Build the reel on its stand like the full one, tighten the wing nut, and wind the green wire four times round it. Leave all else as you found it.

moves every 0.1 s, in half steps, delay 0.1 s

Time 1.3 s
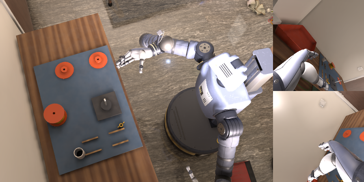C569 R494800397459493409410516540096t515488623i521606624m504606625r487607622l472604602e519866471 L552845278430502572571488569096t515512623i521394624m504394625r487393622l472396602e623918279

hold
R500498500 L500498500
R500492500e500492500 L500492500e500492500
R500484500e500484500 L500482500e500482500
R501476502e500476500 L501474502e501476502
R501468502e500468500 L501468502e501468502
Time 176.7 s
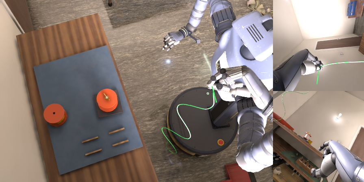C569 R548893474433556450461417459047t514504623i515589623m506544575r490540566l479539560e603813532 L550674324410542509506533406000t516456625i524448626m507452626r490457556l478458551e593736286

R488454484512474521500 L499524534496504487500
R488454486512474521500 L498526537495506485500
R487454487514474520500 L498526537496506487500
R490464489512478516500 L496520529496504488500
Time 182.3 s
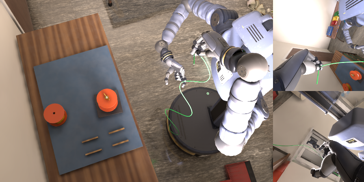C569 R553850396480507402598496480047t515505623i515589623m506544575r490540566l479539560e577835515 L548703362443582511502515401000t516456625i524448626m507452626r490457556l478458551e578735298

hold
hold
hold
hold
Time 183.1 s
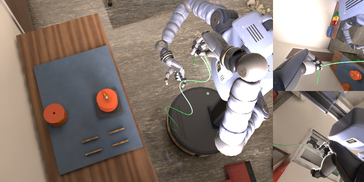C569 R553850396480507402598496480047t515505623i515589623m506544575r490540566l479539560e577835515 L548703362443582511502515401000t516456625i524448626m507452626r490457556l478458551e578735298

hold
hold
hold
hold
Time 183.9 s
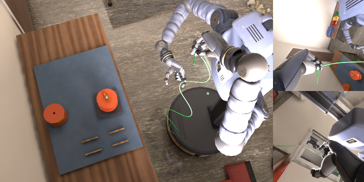C569 R553850396480507402598496480047t515505623i515589623m506544575r490540566l479539560e577835515 L548703362443581511502515401000t516456625i524448626m507452626r490457556l478458551e577735298

B529500500
L486504498501500497500 B542500500
L480504496 B552500500
B557500500
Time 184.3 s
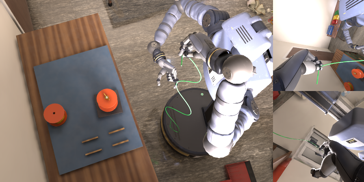C569 R536850394480507402598496480047t515505623i515589623m506544575r490540566l479539560e560835512 L531703359443582511502515401000t516456625i524448626m507452626r490457556l478458551e560735295

B558500500
B554500500
B547500500
B537500500
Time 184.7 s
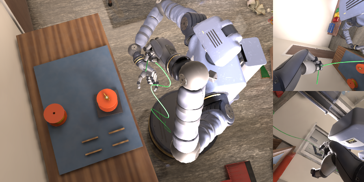C569 R511850390480507402598496480047t515505623i515589623m506544575r490540566l479539560e536835508 L506703355444582511502515401000t516456625i524448626m507452626r490457556l478458551e536735292

B524500500
L510498502 B510500500
hold
hold
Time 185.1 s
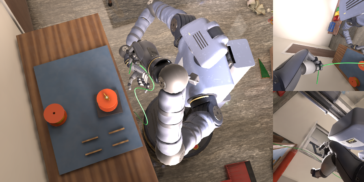C569 R505850389481507402598496480047t515505623i515589623m506544575r490540566l479539560e530835507 L500703355444582511502515401000t516456625i524448626m507452626r490457556l478458551e530735291

hold
hold
hold
hold
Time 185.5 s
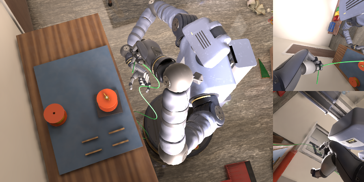C569 R505850389480507402598496480047t515505623i515589623m506544575r490540566l479539560e530835507 L500703355444582511502515401000t516456625i524448626m507452626r490457556l478458551e530735291

hold
hold
hold
hold
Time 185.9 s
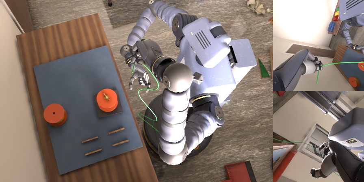C569 R506850389480507402598496480047t515505623i515589623m506544575r490540566l479539560e530835507 L501703355444582511502515401000t516456625i524448626m507452626r490457556l478458551e530735291

hold
hold
hold
hold
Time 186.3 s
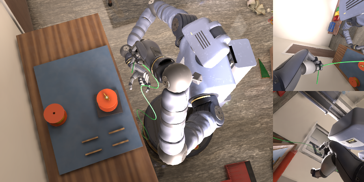C569 R506850389480507402598496480047t515505623i515589623m506544575r490540566l479539560e530835507 L501703355444582511502515401000t516456625i524448626m507452626r490457556l478458551e530735291

hold
hold
hold
hold
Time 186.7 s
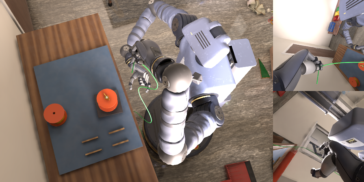C569 R506850389480507402598496480047t515505623i515589623m506544575r490540566l479539560e530835507 L501703355444582511502515401000t516456625i524448626m507452626r490457556l478458551e530735291

hold
hold
hold
hold
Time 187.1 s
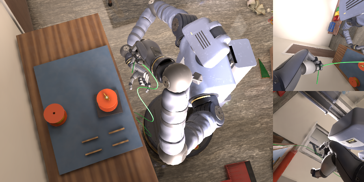C569 R506850389480507402598496480047t515505623i515589623m506544575r490540566l479539560e530835507 L501703355444582511502515401000t516456625i524448626m507452626r490457556l478458551e530735291

hold
hold
hold
hold
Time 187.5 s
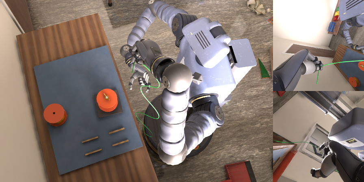C569 R506850389480507402598496480047t515505623i515589623m506544575r490540566l479539560e530835507 L501703355444582511502515401000t516456625i524448626m507452626r490457556l478458551e530735291

hold
hold
hold
hold
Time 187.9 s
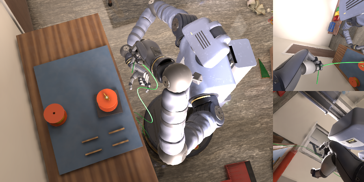C569 R506850389480507402598496480047t515505623i515589623m506544575r490540566l479539560e530835507 L501703355444582511502515401000t516456625i524448626m507452626r490457556l478458551e530735291

hold
hold
hold
hold
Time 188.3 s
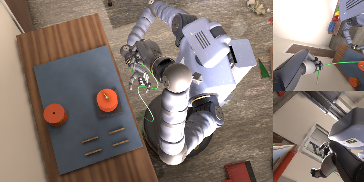C569 R506850389480507402598496480047t515505623i515589623m506544575r490540566l479539560e530835507 L501703355444582511502515401000t516456625i524448626m507452626r490457556l478458551e530735291

hold
hold
hold
hold
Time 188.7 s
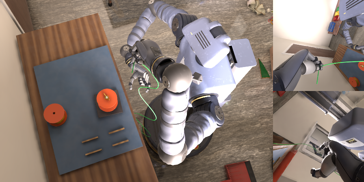C569 R506850389480507402598496480047t515505623i515589623m506544575r490540566l479539560e530835507 L501703355444582511502515401000t516456625i524448626m507452626r490457556l478458551e530735291

hold
hold
hold
hold
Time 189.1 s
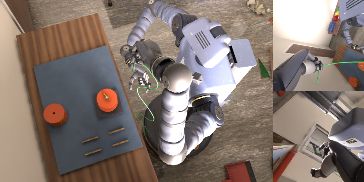C569 R506850389480507402598496480047t515505623i515589623m506544575r490540566l479539560e530835507 L501703355444582511502515401000t516456625i524448626m507452626r490457556l478458551e530735291

hold
hold
hold
hold
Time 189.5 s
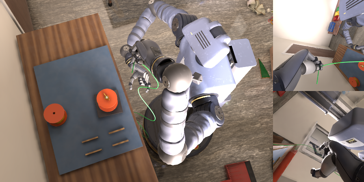C569 R506850389480507402598496480047t515505623i515589623m506544575r490540566l479539560e530835507 L501703355444582511502515401000t516456625i524448626m507452626r490457556l478458551e530735291

hold
hold
hold
hold
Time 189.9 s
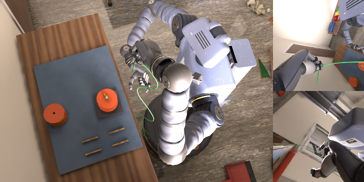C569 R506850389480507402598496480047t515505623i515589623m506544575r490540566l479539560e530835507 L501703355444582511502515401000t516456625i524448626m507452626r490457556l478458551e530735291

hold
hold
hold
hold
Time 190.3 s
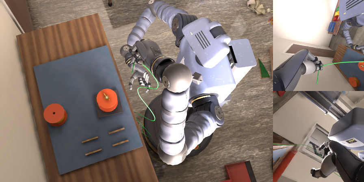C569 R506850389480507402598496480047t515505623i515589623m506544575r490540566l479539560e530835507 L501703355444582511502515401000t516456625i524448626m507452626r490457556l478458551e530735291

hold
hold
hold
hold
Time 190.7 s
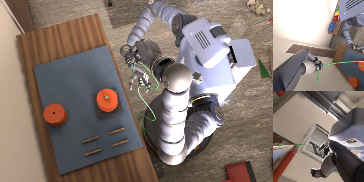C569 R506850389480507402598496480047t515505623i515589623m506544575r490540566l479539560e530835507 L501703355444582511502515401000t516456625i524448626m507452626r490457556l478458551e530735291

hold
hold
hold
hold
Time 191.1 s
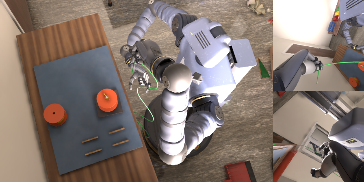C569 R506850389480507402598496480047t515505623i515589623m506544575r490540566l479539560e530835507 L501703355444582511502515401000t516456625i524448626m507452626r490457556l478458551e530735291

hold
hold
hold
hold
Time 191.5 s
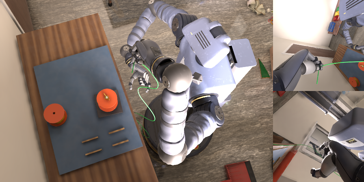C569 R506850389480507402598496480047t515505623i515589623m506544575r490540566l479539560e530835507 L501703355444582511502515401000t516456625i524448626m507452626r490457556l478458551e530735291

hold
hold
R507500488
R514500473
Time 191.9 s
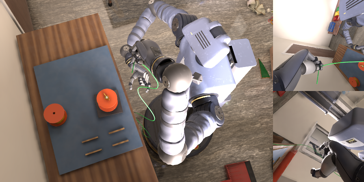C569 R506850388480507402598496480047t515505623i515589623m506544575r490540566l479539560e530835507 L501703355444582511502515401000t516456625i524448626m507452626r490457556l478458551e530735291

R522498458
R527498446
R530500443
R530500443
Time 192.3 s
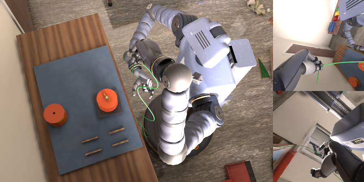C569 R511850377480507402598496480047t515505623i515589623m506544575r490540566l479539560e527841501 L501703355444582511502515401000t516456625i524448626m507452626r490457556l478458551e530735291

R531498445
R529498446
R528500444
R528500444
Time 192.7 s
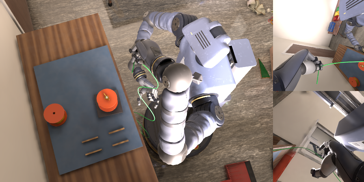C569 R518849364480507402598496480047t515505623i515589623m506544575r490540566l479539560e523846492 L501703355444582511502515401000t516456625i524448626m507452626r490457556l478458551e530735291

R523500448
R518500451
R516500452
R517500454
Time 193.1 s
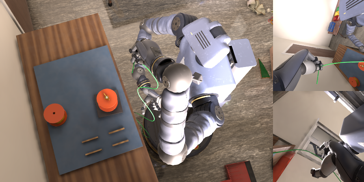C569 R522850353480507402598496480047t515505623i515589623m506544575r490540566l479539560e518850482 L501703355444582511502515401000t516456625i524448626m507452626r490457556l478458551e530735291

R517500454
R518500451
R518500451
R515500454
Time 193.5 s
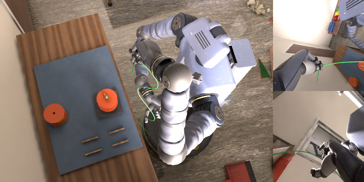C569 R526850342480507402598496480047t515505623i515589623m506544575r490540566l479539560e514852472 L501703355444582511502515401000t516456625i524448626m507452626r490457556l478458551e530735291

R513500462
R510500475
R505500488
hold
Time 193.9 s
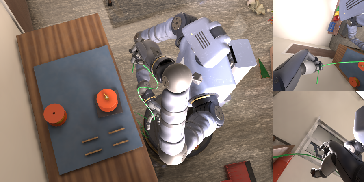C569 R528850336480507402598496480047t515505623i515589623m506544575r490540566l479539560e511853466 L501703355444582511502515401000t516456625i524448626m507452626r490457556l478458551e530735291

hold
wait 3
Rt501503495i500495492
Rt501504493
Rt500504493i500495492
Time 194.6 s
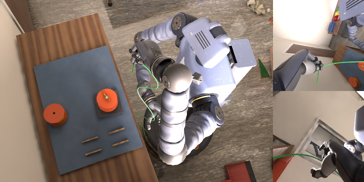C569 R528850336480507402598496480042t515507619i515584617m506544575r490540566l479539560e511853466 L501703355444582511502515401000t516456625i524448626m507452626r490457556l478458551e530735291

Rt500505492i500496493
Rt500506492i500495493
Rt501506492i501496494
Rt501505495i501496497
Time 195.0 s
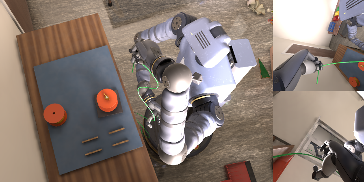C569 R528850336480507402598496480031t516515608i516578608m506544575r490540566l479539560e511853466 L501703355444582511502515401000t516456625i524448626m507452626r490457556l478458551e530735291

Ri501496499
Rt500504499i500496500
Rt500505500i500495500
Rt500505500i500495500
Ri501495500
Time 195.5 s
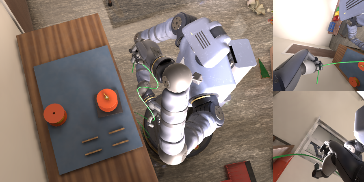C569 R528850336480507402598496480024t516520607i516573608m506544575r490540566l479539560e511853466 L501703355444582511502515401000t516456625i524448626m507452626r490457556l478458551e530735291

Ri501495500
Rt501502500i501495500
Ri501495500
Rt501504500i500495500
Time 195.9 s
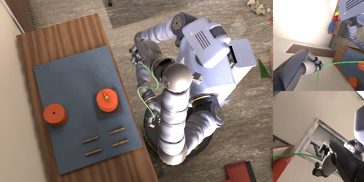C569 R528850336480507402598496480017t517523607i518567608m506544575r490540566l479539560e511853466 L501703355444582511502515401000t516456625i524448626m507452626r490457556l478458551e530735291

Rt500504500i500495500
Rt500504500i500495500
Rt500504500i500495500
Rt501504500i501495500
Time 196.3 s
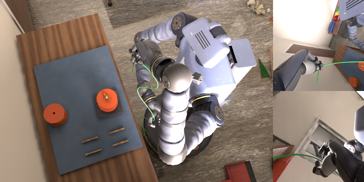C569 R528850336480507402598496480010t517527607i518561608m506544574r490540566l479539560e511853466 L501703355444582511502515401000t516456625i524448626m507452626r490457556l478458551e530735291

Rt501504499i501494499
Rt500504499i501494499
Rt500504500i501495500
Rt499504500i500495500
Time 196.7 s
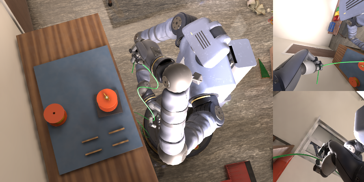C569 R528850336480507402598496480002t518532606i519555608m506544574r490540566l479539560e511853466 L501703355444582511502515401000t516456625i524448626m507452626r490457556l478458551e530735291

Rt500504500
Rt500504500
Rt500504500
Rt500504500
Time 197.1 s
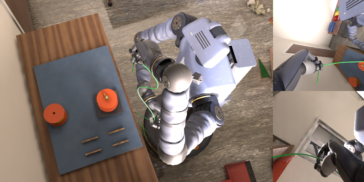C569 R528850336480507402598496480000t518537607i519551608m506544574r490540566l479539560e511853466 L501703355444582511502515401000t516456625i524448626m507452626r490457556l478458551e530735291

Rt500505500
Rt500500499
Rt501502498i501497498m500500498r500500498l500500499
Rm500500497r500500497l500500497
Rt501506497i501494497m500500497r500500497
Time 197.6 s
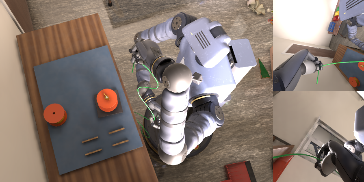C569 R528850336480507402598496480000t518539606i520551608m506544573r490540565l478539558e511853466 L501703355444582511502515401000t516456625i524448626m507452626r490457556l478458551e530735291

R494498514503498501500t500503499i500498499m500500497r500500497l501501497 L499506480502498504500
R485498541509496500500m500500497r500500497 L496518446504494507500
R477498556513496498500t500502499m500500497r500501498l500501498 L495528422504490512500
R476496561513494498500 L493532414504488513500
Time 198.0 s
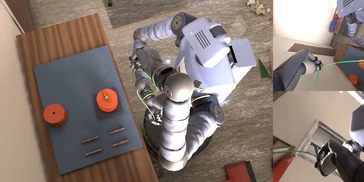C569 R525849344482512402598497482000t517539606i519551608m506544569r490540561l479540555e510849473 L500706345439578510505517402000t516456625i524448626m507452626r490457556l478458551e532742283

R476496563513494500500t501505497i501494497 L494530416504490513500
R476496563513494500500t502513493i503488492r500501499 L493530419504490513500e533552441
R476496563511494499500t503519487i504483486m500500498r500501498l500500499 L493530419504490512500
R475498562511494499500t503520487m500500497r500500497l500501498 L493530419505490511500
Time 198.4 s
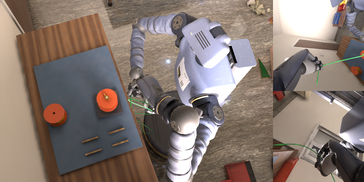C569 R520849358487522403599498486000t517540606i519550607m506544568r490541560l478540554e509841485 L498713326430571508511521403000t516456625i524448626m507452626r490457556l478458551e539754269

R475496562513494500500i504483487r500501497 L495530418506490513500
R476496561513494500500m500500497l501501498 L492530417504488513500
R476498570i504482486m500501498r499501498l500501498 L491528451503490510500
R479498588496496500500m500501498r499501498 L490524512
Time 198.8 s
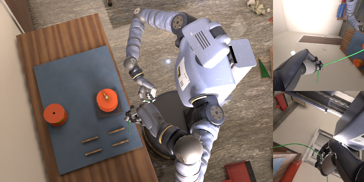C569 R515848372491530405599499490000t517540606i519550607m506544564r490542557l478542552e512833496 L496719310424564505517527405000t516456625i524448626m507452626r490457556l478458551e546766261

R475498602488496499500 L488520557e496504500
R464498603486498498500 L484520571
R453498595487500497500 L481520561
R443498584489504496500 L476520550
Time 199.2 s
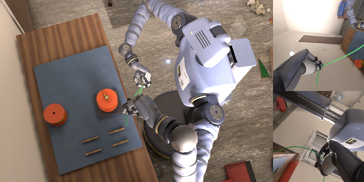C569 R508847395492521403600497492000t517540606i519550608m506545563r490543556l478542551e524826510 L492724323424564504517526405000t516456625i524448626m507452626r490457556l478458551e544766262

R432500574492506497500 L472518543
R422502568492508497500 L471516541
R414502560494512496500 L469512537
R409500550498514496500 L467510532
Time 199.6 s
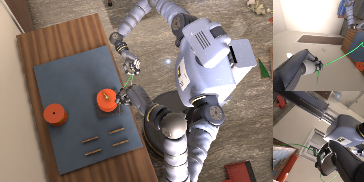C569 R491847410487516402599494486000t517540606i519550608m506545563r490543556l478542551e526822514 L486727332424564504517526405000t516456625i524448626m507452626r490457556l478458551e538766264

R404500536500516496500 L467510523
R402500524502518495500 L467508514502500499500
R401502511504520496500 L466504508
R398502501506522495500 L465502502
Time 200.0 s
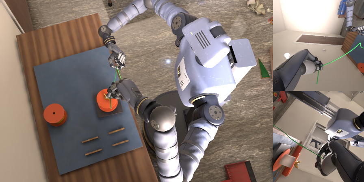C569 R469847416475517405596490473000t517540606i519550608m506545563r490543556l478542551e521824510 L478729336424565505517527405000t516456625i524448626m507452626r490457556l478458551e534766267

R399504490508524494500 L467500496
R402504477510526493500 L468496489
R406504464513528491500t503520486 L471494481
R411504450515530490500 L471492474e502500499
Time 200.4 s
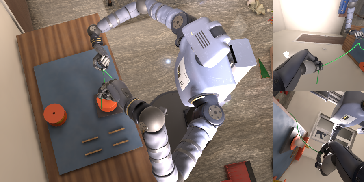C569 R446848412459526413588488455000t517540606i519550608m506545563r490543556l478542551e511826501 L471729334424565505517527405000t516456625i524448626m507452626r490457556l478458551e531767269

R417504441517530489500 L474490466499500503500
R423504431519530488500 L478488460
R431504420520528486500 L482486455
R442504410521528483500 L486482449
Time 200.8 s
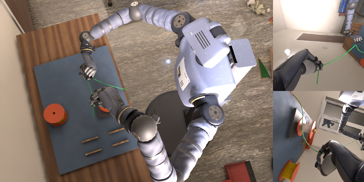C569 R428850398445542427575487436000t517541606i519550608m506545563r490543556l478542551e500825490 L466726325423564505517527405000t516456625i524448626m507452626r490457556l478458551e531766268

R456504401521526483500 L490480443
R469504397522520485500 L492480439
R479504394520514486500 L498478436
R489504392518510487500 L500478437
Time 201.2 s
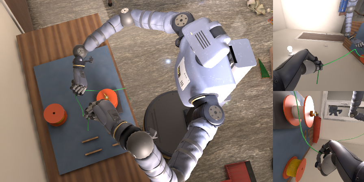C569 R420851377442559444563489423000t517541606i519550608m506545563r490543556l478542551e488818475 L464722312423564505517527405000t516456625i524448626m507452626r490457556l478458551e532765268

R500504391516504488500 L503478438
R508502394513500491500 L507478438
R516502396511496495500 L509476437
R523500397507492496500 L513478440
